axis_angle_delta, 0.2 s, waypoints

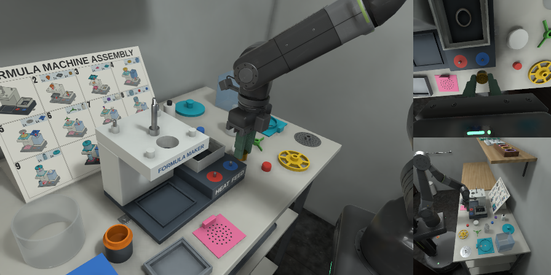R 438 -45 117, 0 1 -100, -26 -97 -1, 26. Base. Camera 286 524 516, 34 -77 -54, -88 -46 9

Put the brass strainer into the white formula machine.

position: 4.3 -2.3 0.9; rotation: -0.65 -0.14 0.75 0.7; gripper: 1.6
base: 0.0 0.0 0.0
